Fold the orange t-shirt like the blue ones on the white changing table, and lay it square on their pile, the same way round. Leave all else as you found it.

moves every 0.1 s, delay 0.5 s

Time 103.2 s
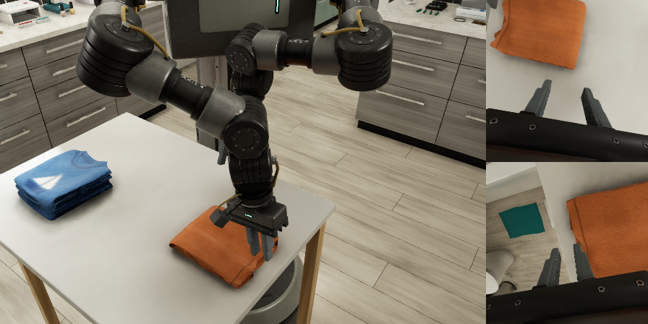C535 R512661397511599491422514560026e452560408 L496648451477593471421500561049e559573437

R466490510503500504500e476486499
R468493511503500503500
R473496511502500503500
R478498510502500502500
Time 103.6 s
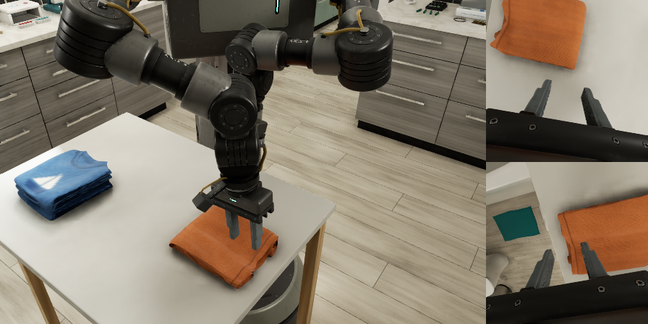C535 R502651397507600495421509561047e445553407 L496648451477593471421499561049e559573437

R486499507
R494500503501500501500
hold
hold
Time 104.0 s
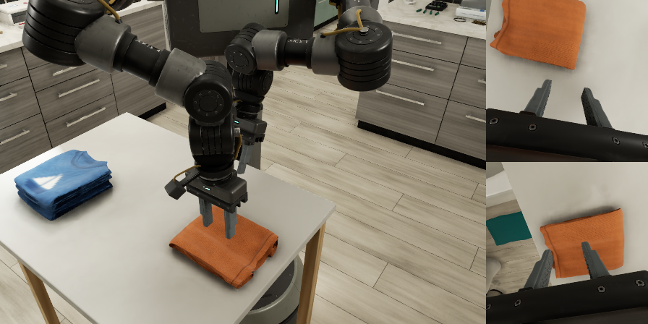C535 R490647400502600498421503561047e435548406 L495648451477593471421499561049e559573437

hold
R491502507499500499497 L495501495500500498496e492492499
R482504514499500498494 L489503489500500497492e486484498
R474509519498500498500 L483507484500499496500e481481497
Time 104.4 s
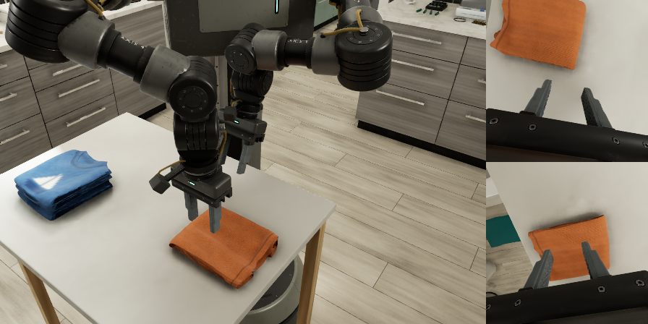C535 R483646403500600500421500561047e430547407 L495648451477593471421500561049e559573437

R472513520498500498496 L481512482501499495493e479485499
R474519520498500497500 L482517482501500495500e479495502
R478523518498500497497 L485520483501500495497
R482528514498500497500 L488524486500500495500
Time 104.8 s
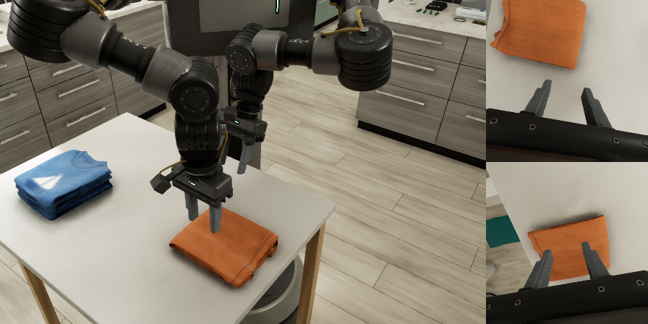C535 R483647403500600500421500561047e430547407 L495648451477593471421500561049e558572437

R487530511498500497500 L491526489500500495500
R491529507498500497500 L493526493500500496500
R494526504 L496523495500500497500
R498517502499500499500 L498514498
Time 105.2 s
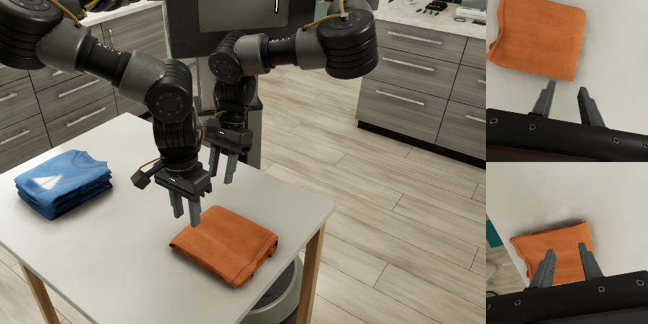C535 R473651411503600497421504561037e419551408 L489652444484594471421505561037e550567436

hold
R501500500 L501501500500500500500
R500499500
hold
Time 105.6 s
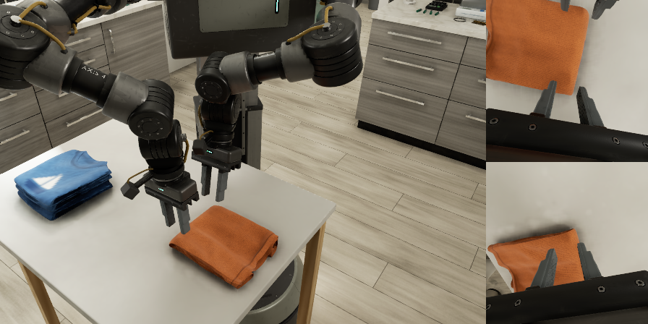C535 R467662415507600494421509561034e412560410 L485662439490595472421510561034e544572439

R500504501 L499503501
R500511502 L500510502
R501516503 L500516502e503517504
R501516502 L501516501e505520505
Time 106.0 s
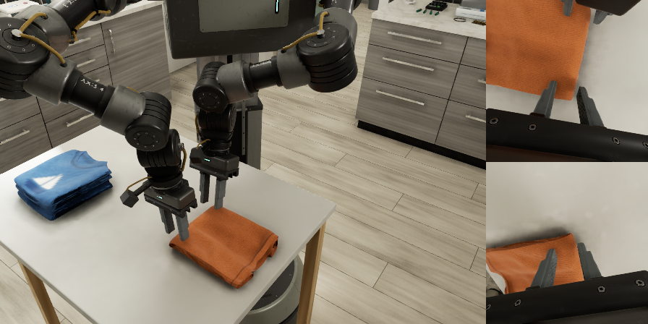C535 R467667416508599494421510561034e411564411 L484665439491595472421511561034e543575440

R501512500 L501514500e505518505
R500509500 L500509500e503511503
L500506500
hold
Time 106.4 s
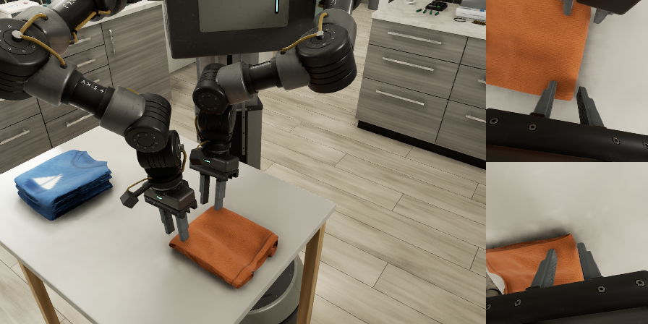C535 R467668416508599494421510561034e411565411 L484667439491596472421511561034e543576440

R500502500
R500502500
hold
hold
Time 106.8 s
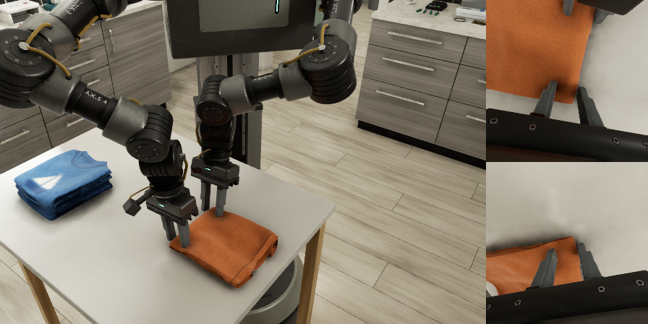C535 R467673416508599494421510560034e411569412 L484672439491596472421511561034e544582442

R501502499 L501501500
R502502498500500500493 L502501499501500500493
R503502498 L503501498
R503502497500500500490 L503501497500500500490
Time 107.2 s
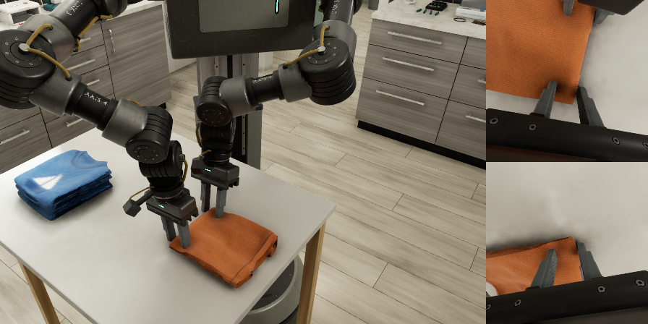C535 R467673416508599493421511560034e411569412 L484673439491595471421511561034e544583442

R503502498 L503501497
R502502498501500501493 L503501497500500500492
R503502497e507499498 L504501497
R502502498e506498498 L503501497
R502502498e504500499
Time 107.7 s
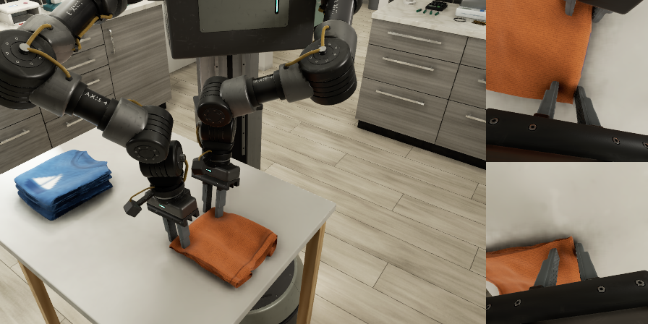C535 R468673416509599493421511560028e412569412 L485673439491596472421511561027e545583442

Re502499499
hold
R500502499500500500494 L501501499500500500494
hold
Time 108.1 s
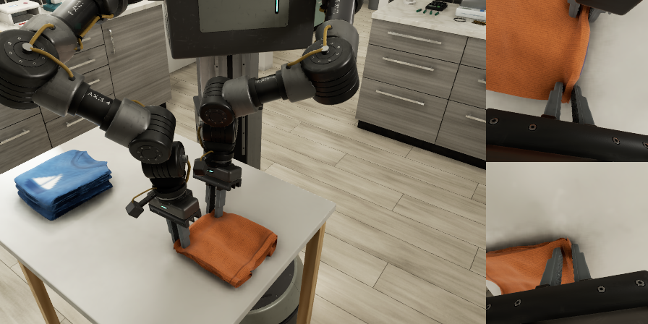C535 R469673415508599493421511560016e413569411 L486673438491595472421511561016e546583441

R501502499
hold
R500502499500501500496 L501501500501500500496
R500502499
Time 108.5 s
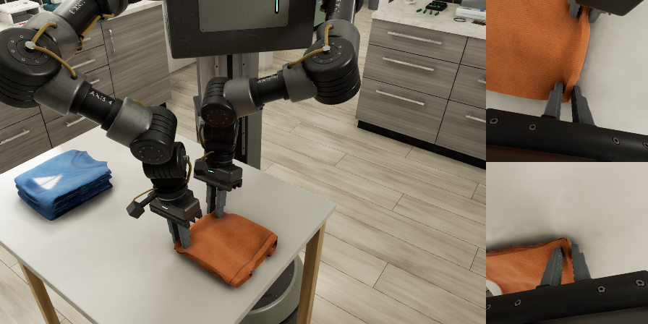C535 R469673415508599494421510560016e414568411 L486673438491596472421511561016e546582441

hold
hold
hold
hold
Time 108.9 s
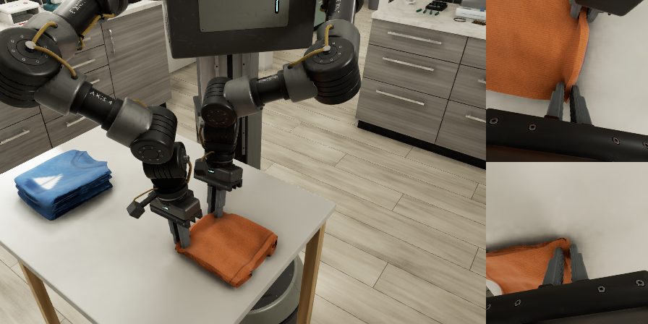C535 R469673415508599494421510560012e414568411 L486673438491595472421511561011e546582441

L501501499
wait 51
R501497499 L501497499
R501493498 L502492499
R502488498501500501500 L503488498
R502485498 L503485498501500501500
R503481498 L503482498
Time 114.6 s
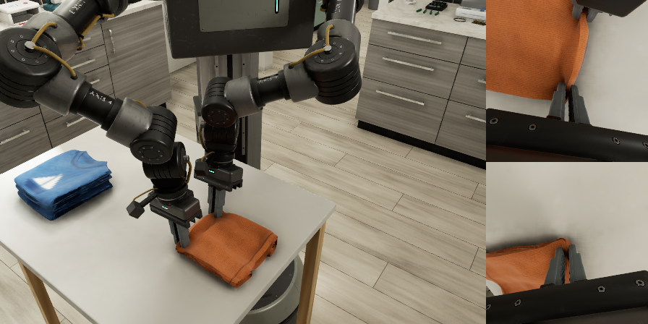C535 R469673415508599494421510561008e414568411 L486673438491596472421510561007e547582441

R504480497501500501500 L503480498501500501500
R504477497 L504477497501500501500
R505475496501500501500 L505475497
R505473496502500501500 L506473496502500501500e508476493
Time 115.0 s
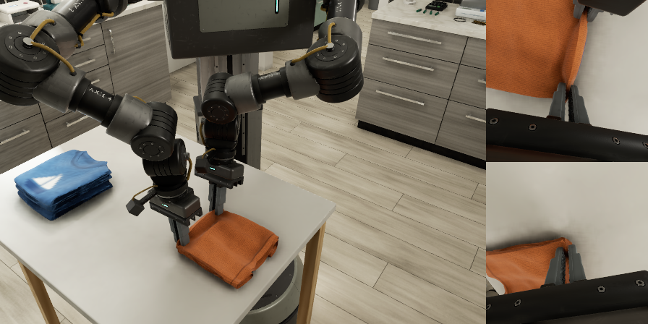C535 R469670414508600494421509561008e414566411 L487669437491596472421510561007e547581440

R506472496 L506472496e505470493
R507470495502500501500 L506470495e505462492
R507468495 L506468495502500501500e507464494
R507466495501500501500 L506466495e507459495
